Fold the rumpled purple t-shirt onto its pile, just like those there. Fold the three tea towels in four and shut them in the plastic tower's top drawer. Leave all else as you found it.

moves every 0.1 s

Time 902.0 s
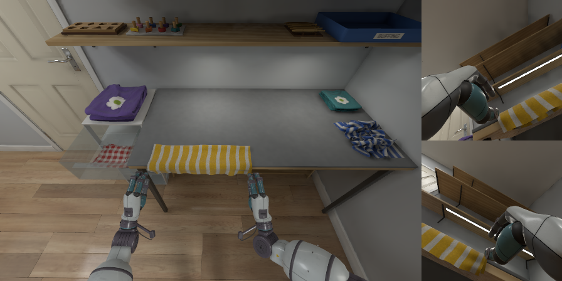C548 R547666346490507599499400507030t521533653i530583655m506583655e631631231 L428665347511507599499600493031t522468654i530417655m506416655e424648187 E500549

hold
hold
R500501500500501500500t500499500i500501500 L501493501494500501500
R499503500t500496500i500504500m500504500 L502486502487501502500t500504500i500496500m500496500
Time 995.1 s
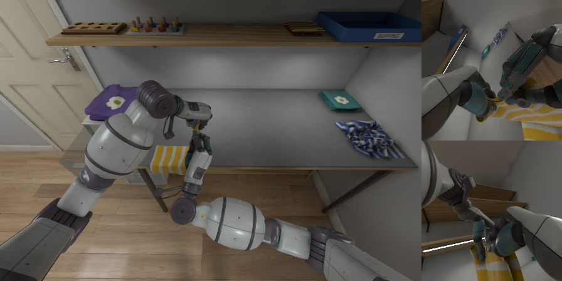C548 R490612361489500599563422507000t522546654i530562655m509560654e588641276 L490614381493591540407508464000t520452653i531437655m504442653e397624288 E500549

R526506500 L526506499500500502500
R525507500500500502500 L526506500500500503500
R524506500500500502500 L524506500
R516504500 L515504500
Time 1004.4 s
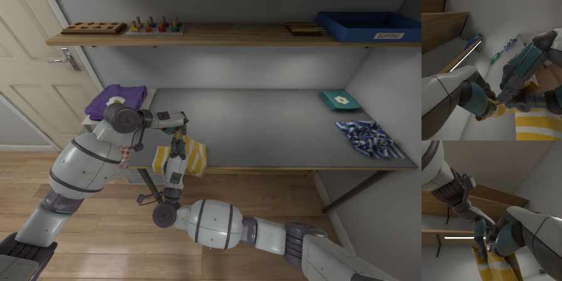C548 R466622361491502600544411506000t522547654i530562655m509560654e573643280 L469624381518590540412533465000t520452654i531437655m504442653e381626266 E500549

R476517500500499492500e483501502 L476517500499500490500
R478520500499500492500e484501502 L478520500500499490500
R478521500499500492500 L479520500500499490500
R479522500499499492500 L479521500500500490500e502509477
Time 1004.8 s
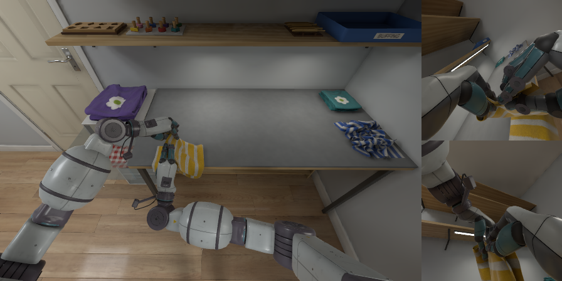C548 R457630361491504600534406506000t522547654i530562655m509560654e565643281 L460631381531586540418546464000t520452654i531438655m504442653e379628255 E500549

R479522500500499492500 L479521500500500490500
R481522500500500492500 L481521501500500490500
R482522500499500492500 L482521501500500491500
R484523500499500492500 L485522500500500491500
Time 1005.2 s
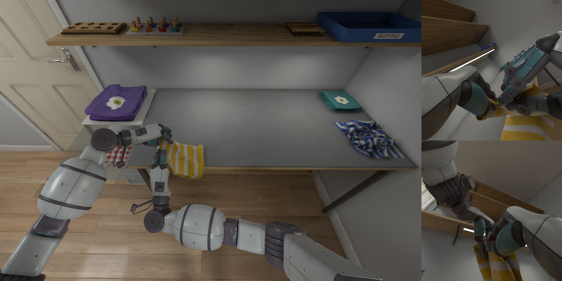C548 R449640361491505600523403506000t522547654i530562655m509560654e559644280 L452640381543581540426557465000t520452654i531438655m504442653e381632248 E500549

R487523500499499493500 L487522500500499492500
R489523500499499493500 L489522500500499492500
R491521500500500494500 L491521500500500493500
R494514499500500496500 L495514500500500496500
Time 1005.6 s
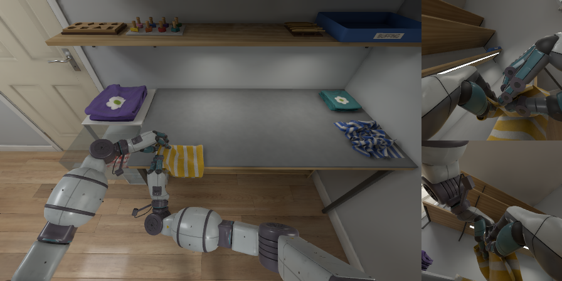C548 R444649361492505600513401506000t522547654i530562655m509560654e554644279 L448649381552576540433565465000t520452654i531438655m504442653e386637243 E500549

R497505500
hold
L500500500
R500500499499500500500
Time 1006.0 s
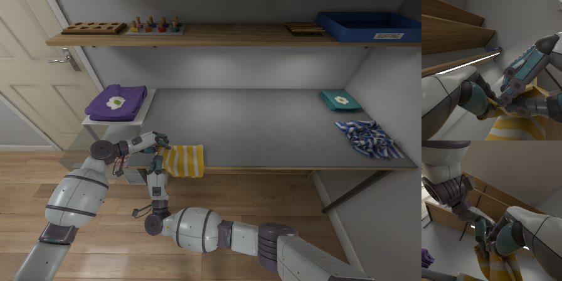C548 R444650361492505600513401506000t522547654i530562655m509560654e553644279 L448649381552576540433565465000t520452654i531438655m504442653e387638243 E500549

hold
R500500500
L499500501
hold
hold
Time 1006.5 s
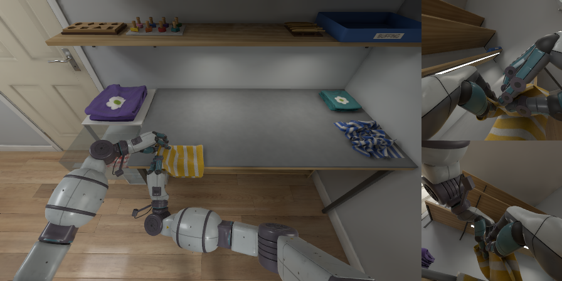C548 R444650361492506599513401507000t522547654i530562655m509560654e553644279 L448649381552576540433565465000t520452654i531438655m504442653e387638243 E500549

hold
R496505500500500498500 L496504500500500496500
R491510500500500497500 L491508500500500493500
R489513500500500496500 L489511500500500492500
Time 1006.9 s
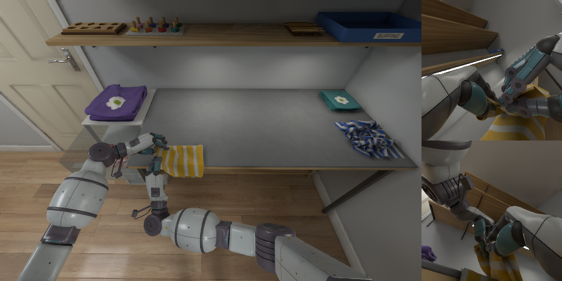C548 R441652361492506599510401507000t522547654i530562655m509560654e551644279 L445651381556572540437569465000t520452654i531438655m504442653e389639243 E500549

R489512500500500496500e490498503 L489510501500500493500
R489511500500500496500 L489510501500500493500
R490511501500500496500 L490510501500500493500
R490513500499500496500 L491511501
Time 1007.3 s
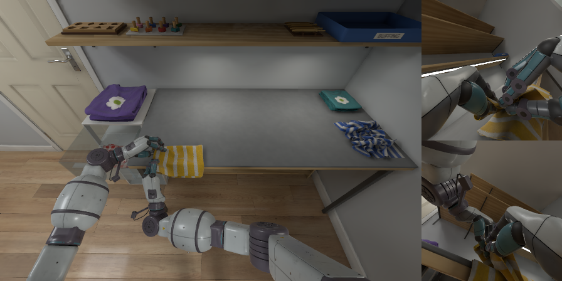C548 R437658362492506600504400506000t522547654i530562655m509560654e546644280 L441655382564566540444575465000t520452654i531438655m504442653e393641242 E500549

R490514499499500496500 L492511501
R491514499499500497500 L492511501
R492514500500500497500 L492511501499500500500
R495508500 L495506501
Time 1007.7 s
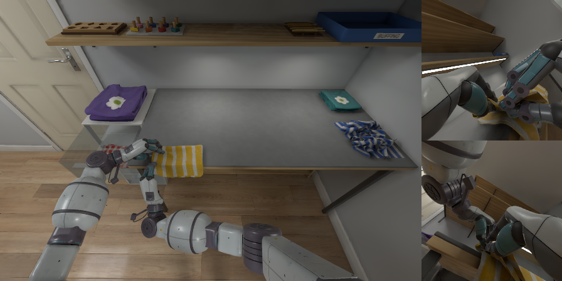C548 R433663362493506600500400506000t522547654i530562655m509560654e541644279 L438660382564566540445575464000t520452654i531438655m504442653e394642243 E500549

hold
hold
L501500500
hold
hold
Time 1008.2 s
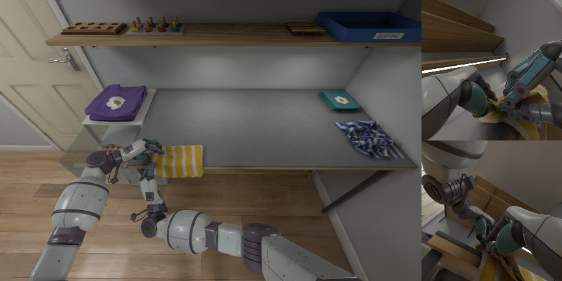C548 R433663362493506600500400506000t522547654i530562655m509560654e541643279 L438660382564566540444575464000t520452654i531438655m504442653e394642243 E500549

hold
hold
R500500499 L500499500
Lt506468486i498520490m502505496
L500499501t503487495i499504497m501495500
